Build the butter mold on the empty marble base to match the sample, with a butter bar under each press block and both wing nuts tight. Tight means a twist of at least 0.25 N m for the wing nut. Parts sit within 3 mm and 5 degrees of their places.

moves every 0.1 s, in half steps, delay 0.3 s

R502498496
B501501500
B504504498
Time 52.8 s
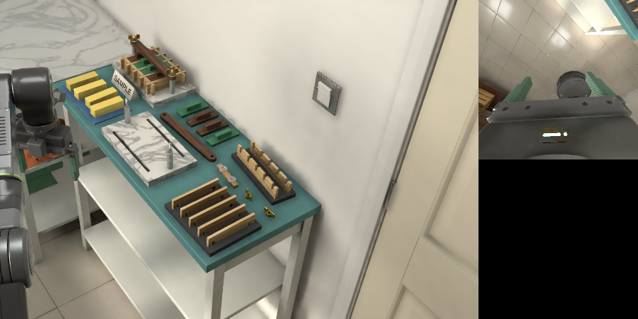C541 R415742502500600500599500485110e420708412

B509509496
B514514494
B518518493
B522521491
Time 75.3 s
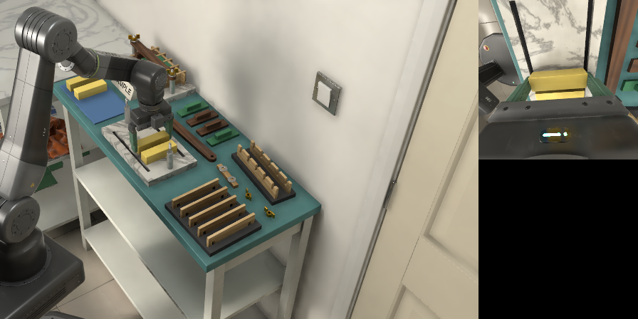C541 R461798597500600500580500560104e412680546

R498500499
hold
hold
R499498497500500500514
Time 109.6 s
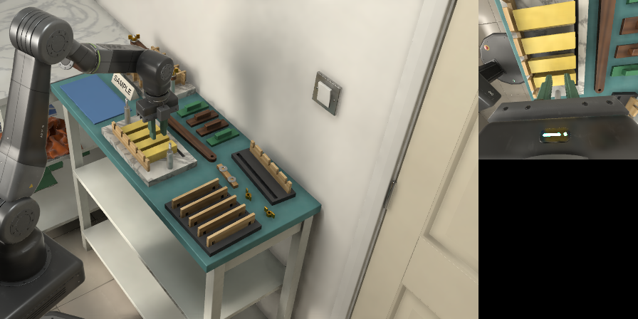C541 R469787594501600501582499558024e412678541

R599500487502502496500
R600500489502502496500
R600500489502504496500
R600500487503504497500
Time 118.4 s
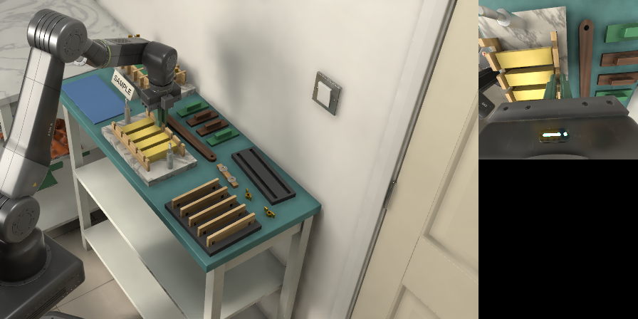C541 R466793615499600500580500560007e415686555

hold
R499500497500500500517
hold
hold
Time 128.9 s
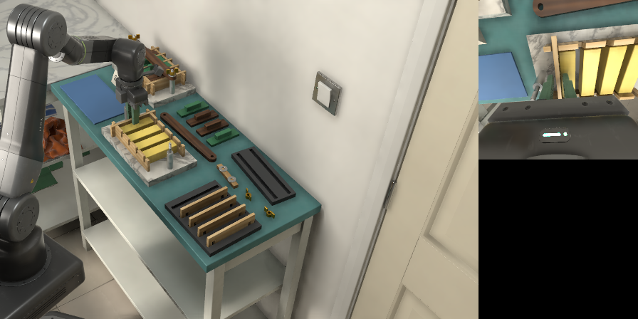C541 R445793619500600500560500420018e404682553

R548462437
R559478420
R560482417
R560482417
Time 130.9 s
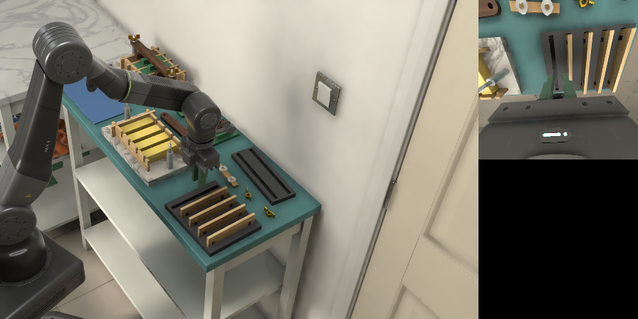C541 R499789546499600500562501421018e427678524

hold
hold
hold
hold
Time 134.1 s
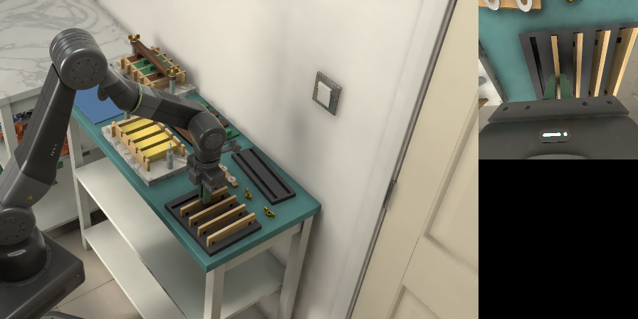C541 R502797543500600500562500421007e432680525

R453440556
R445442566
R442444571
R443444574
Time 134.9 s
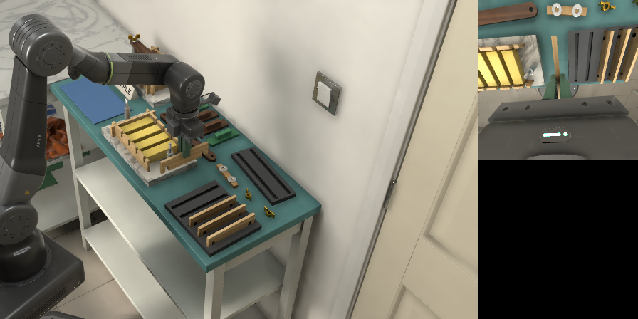C541 R484773567501600500561499421007e412673525

R438508582
R436522582
R437530580502502501500
R439532579
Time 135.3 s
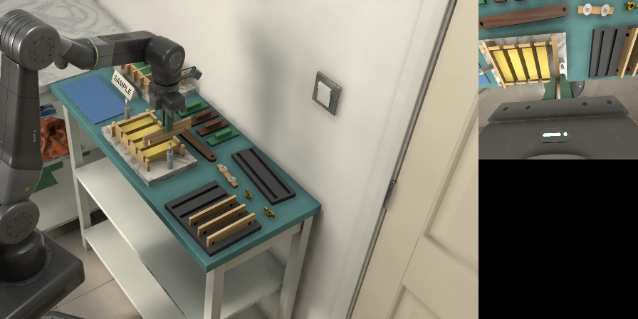C541 R471769584501600499561499421007e407673529

R444530572
R451526562
R461526547
R474526532
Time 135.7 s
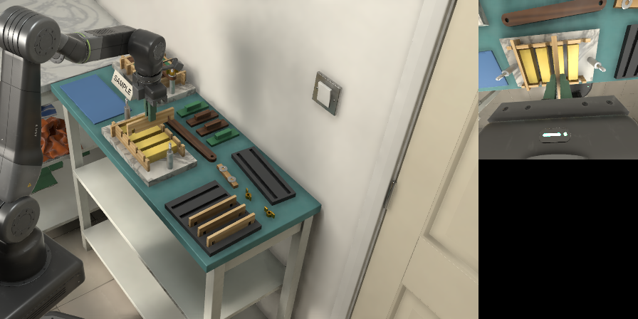C541 R458776602501600499560499420007e405675538

R484520517
R492514508
hold
R498500499
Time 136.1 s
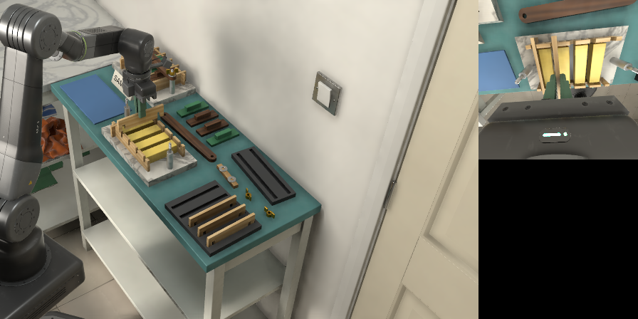C541 R451782610500600500560500420007e404677544

hold
hold
hold
hold
R501498498
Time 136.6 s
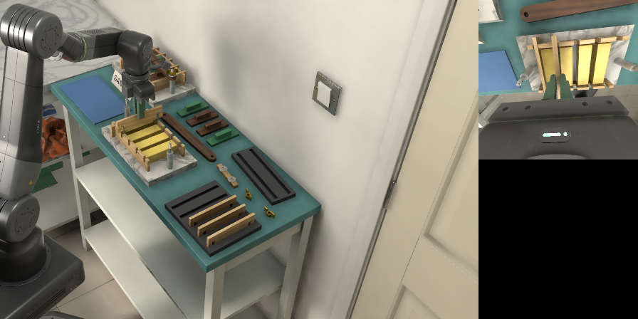C541 R451783610500600500560500420007e404678545

R502498496
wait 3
R498510499
R498524499
R498532499
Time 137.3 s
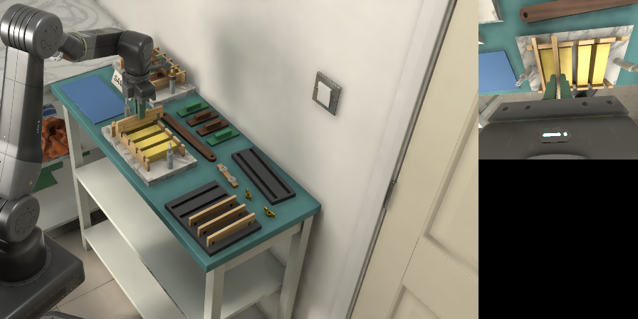C541 R451783610500600500560500420007e404678545

R499534497
R499530497
R499524497
R499518497
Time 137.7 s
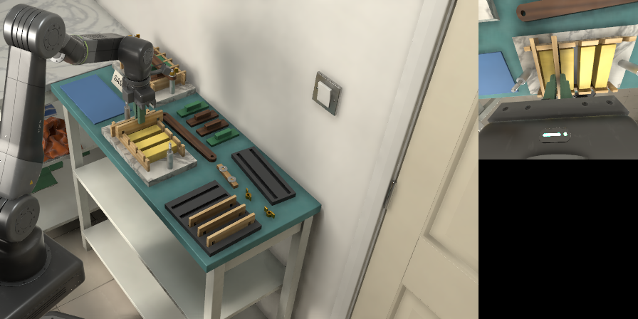C541 R451788610500600500560500420007e405679547

R501512498
R501508498
R499504497
hold
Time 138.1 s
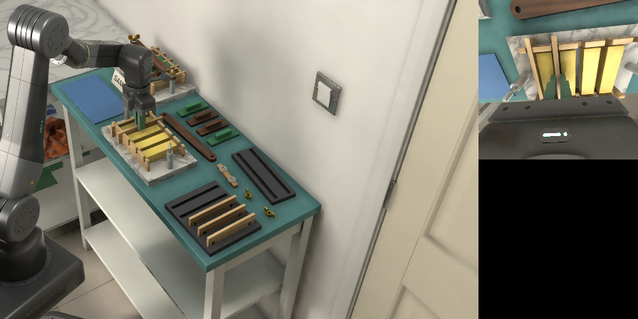C541 R451793610500600500560500420007e406680550

hold
R499498497
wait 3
R500498500500500500514
R500498500500500500513
hold
hold
R499492497
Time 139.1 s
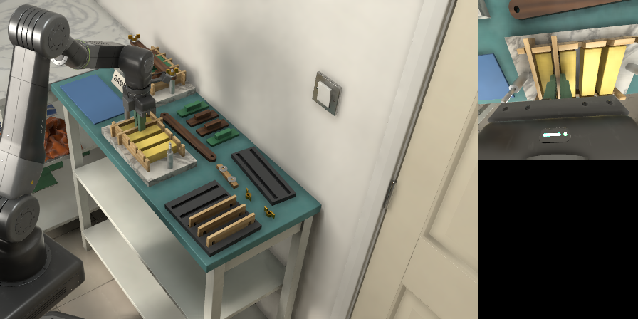C541 R451794610500600500560500420007e407681550

R499476497
R505462489
R523454466
R543452442
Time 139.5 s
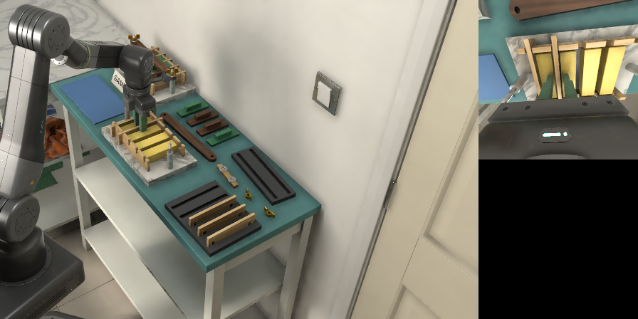C541 R451794610500600500560500420020e406681550

R557456426
R562462418
R562464413
R562468413
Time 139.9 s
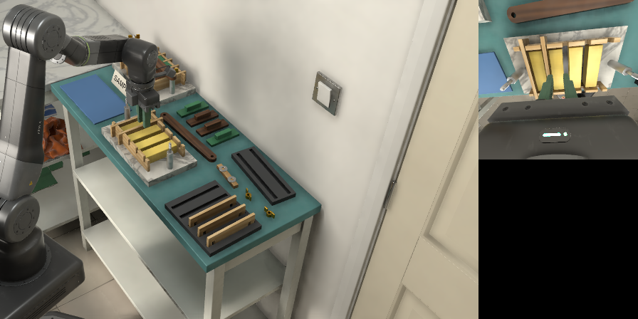C541 R458783602500600500560500420020e407676540

R565480412500498500500
R567492411
R567504411
R565516412
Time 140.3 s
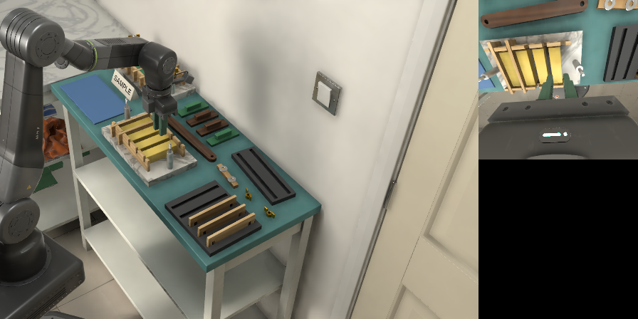C541 R470777585500600500560500420020e408674532

R564526414
R563532416
R563536416498498499500
R560536419
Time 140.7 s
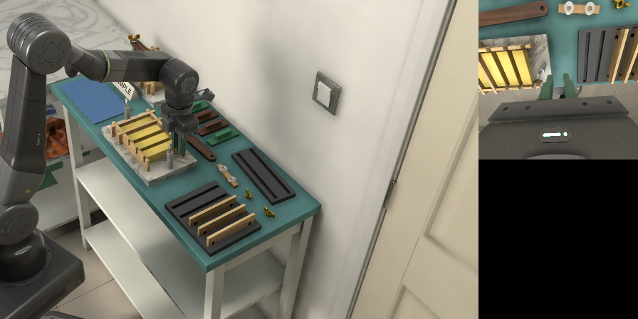C541 R486778564500600501561501421020e416674526

R554532427
R548526437
R536520450
R526514463
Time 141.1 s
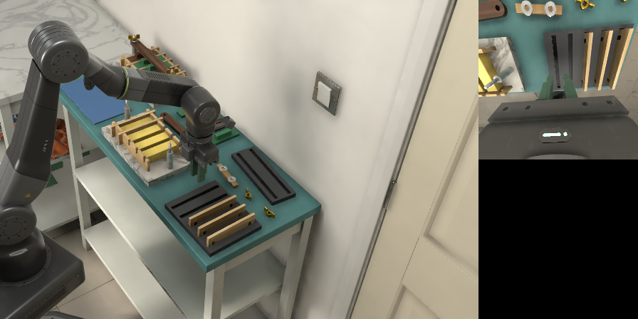C541 R498785548499600500562501421020e424677524

R515508478
R507504488
hold
hold
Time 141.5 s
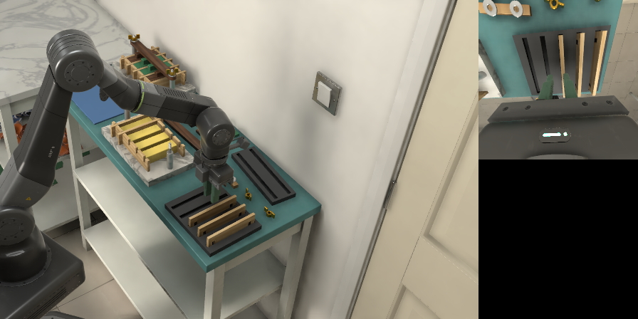C541 R508790536500600500562501421020e433680521

R498498499
hold
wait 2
R495498502
hold
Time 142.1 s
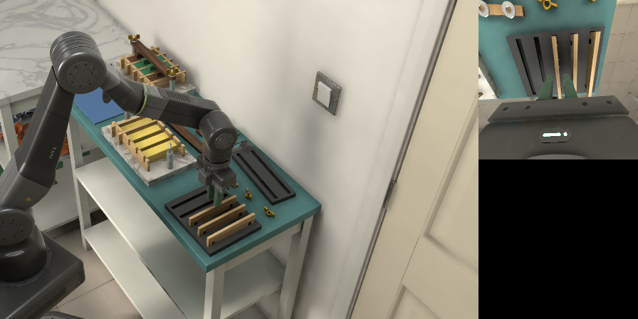C541 R509791535500600500562500421020e433680521

hold
hold
R496508498
R496518498
R498522499
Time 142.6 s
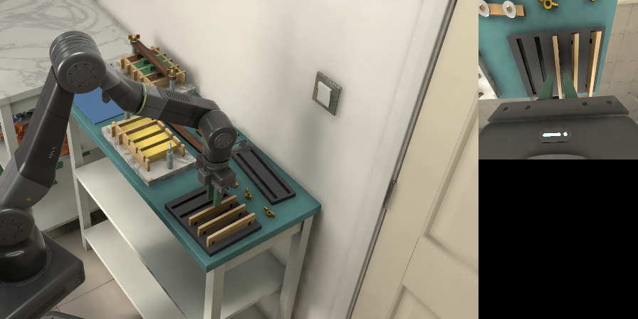C541 R508791535500600500562500421020e433680521

R498522499
R498520499
R497516501
R497510501
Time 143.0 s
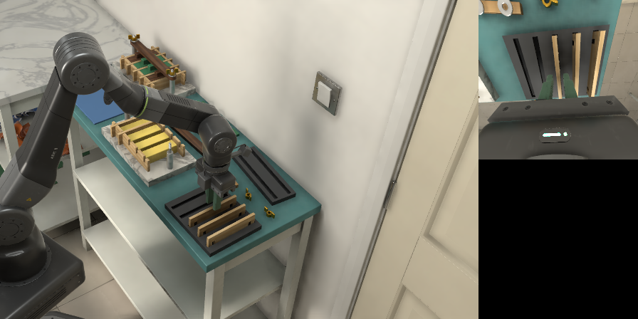C541 R508795535500600500562500421020e435681522

R498504499
R498500499
hold
hold
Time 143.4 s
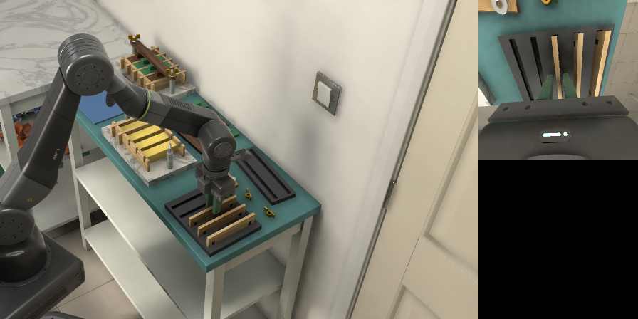C541 R508798535500600500562500421020e436682523

R496498498500500500480
hold
hold
R497498501
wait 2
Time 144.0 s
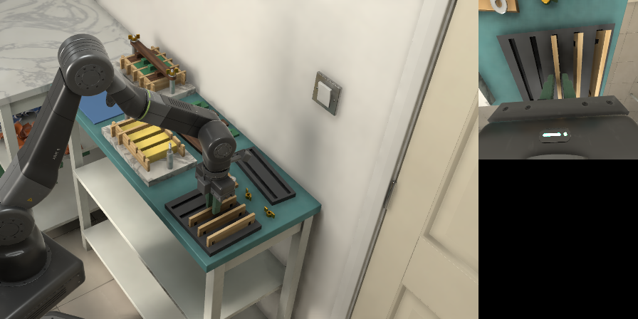C541 R508798535500600500562500421007e436682523

R498488499
R498472499
R489456511
R472448532
R457446552
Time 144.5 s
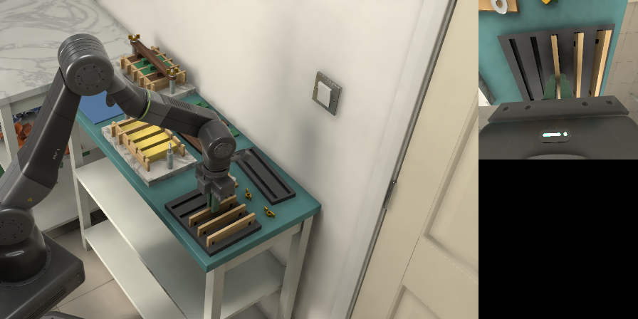C541 R508797535500600500562500421007e435681522

R447450567
R442454573
R441454575
R441452575
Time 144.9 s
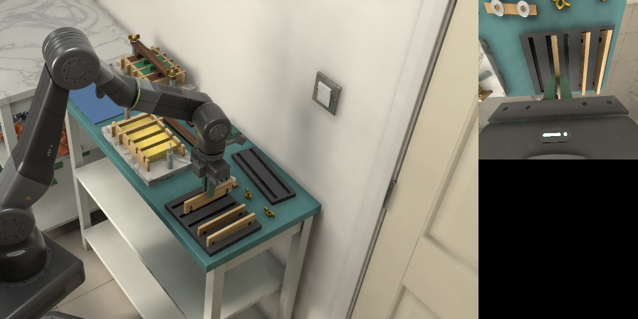C541 R502786543500600500562500421007e425677523

R441452575500502500500
R439456574
R438458576
R439470579502500501500
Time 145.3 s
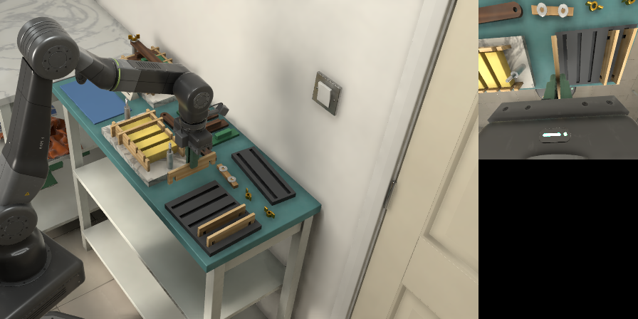C541 R489776560500600500561500421007e414673525

R439490581
R437512580
R438530576
R442536571
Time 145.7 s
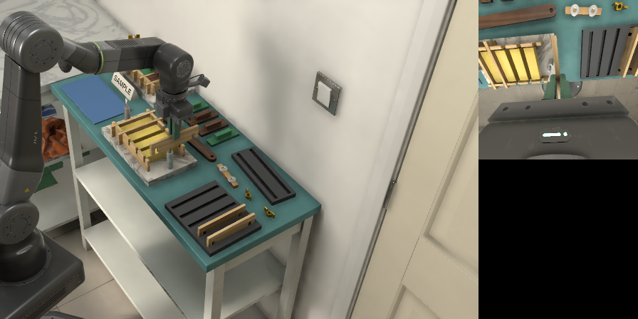C541 R476769577500600500561499421007e407672528

R450536564502502501500
R459534552
R470532535
R482526523
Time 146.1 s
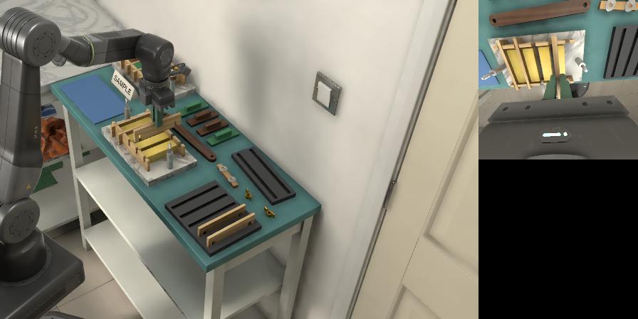C541 R465774592500600499561499421007e406674534

R488518512
R494510504
R498502499
hold
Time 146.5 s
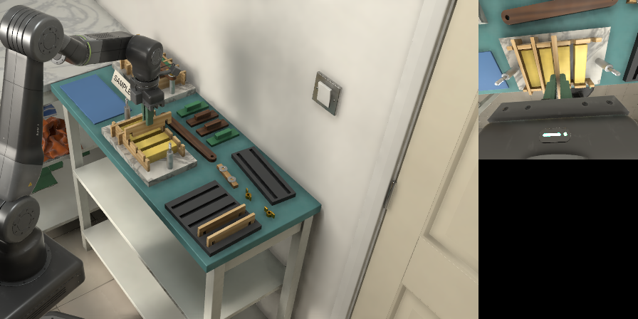C541 R458782601500600500560500420007e406676541

hold
hold
hold
R500498496
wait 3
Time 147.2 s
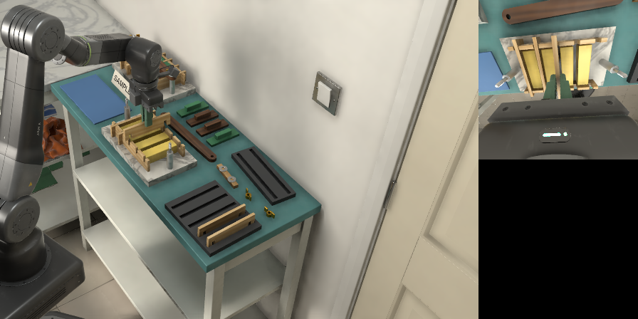C541 R457783602500600500560500420007e406676541

R500510500
R502524501
R501532498
R499534497
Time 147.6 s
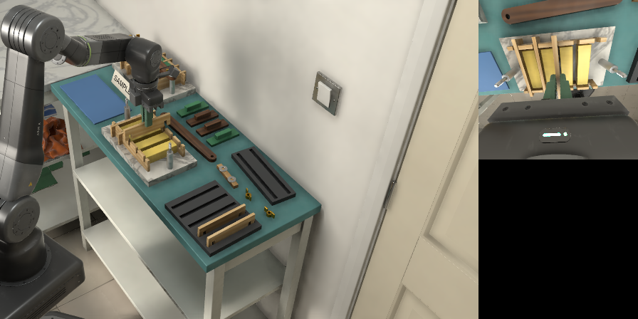C541 R457783602500600500560500420007e406677541

R499530497
R498524499
R498518499
R499512497
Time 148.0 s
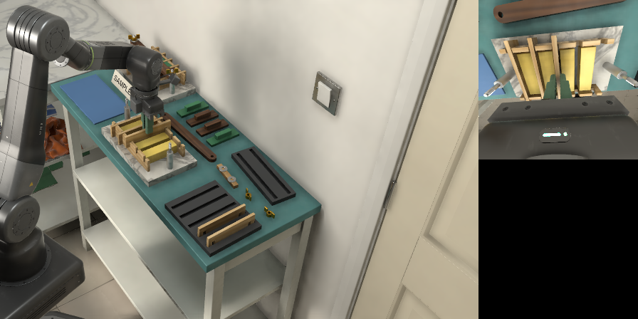C541 R458791602500600500560500420007e408678545

R501506498
R501504498
hold
hold
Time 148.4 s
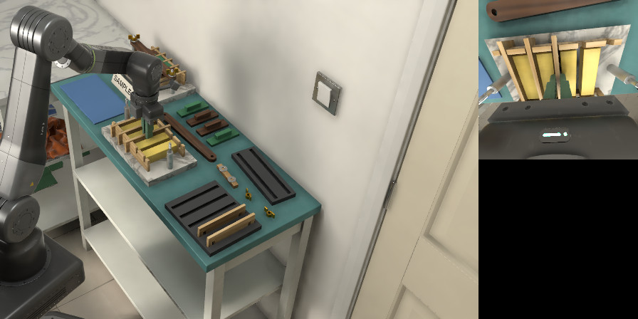C541 R458794602500600500560500420007e409679546

R499498497
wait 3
R500500500500500500515
R500500500500500500513
hold
hold
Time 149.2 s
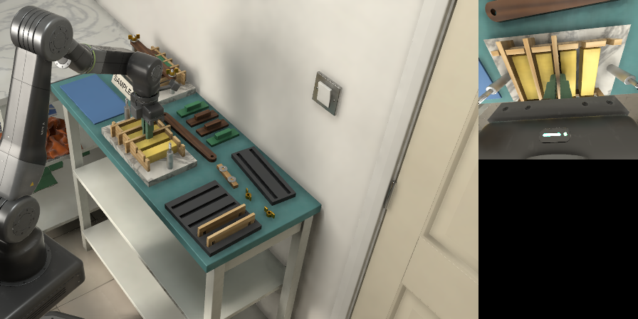C541 R458794602500600500560500420007e409679546

hold
R499498497
R499492497
R499474497
